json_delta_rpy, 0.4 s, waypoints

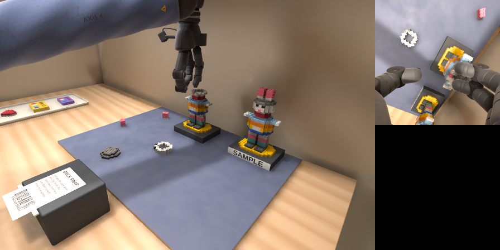R 884 -215 177, 0 0 -100, 91 42 0, 50, tips 0 -37 159, 15 35 161, -15 35 161. Base. Camera 417 -638 356, 67 60 -43, 68 -74 2

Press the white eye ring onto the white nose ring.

{"arm": {"position": {"x": -58.5, "y": 0.0, "z": -22.8}, "rotation": {"roll": -0.4, "pitch": 0.5, "yaw": -30.7}, "grip": 0.32, "thumb": {"thumb_x": 0.0, "thumb_y": 0.2, "thumb_z": 0.1}, "index": {"index_x": 0.0, "index_y": -0.5, "index_z": -0.4}, "middle": {"middle_x": 0.0, "middle_y": -0.8, "middle_z": -0.9}}, "base": {"forward": -0.3, "left": 0.3, "turn_left": 0.0}}
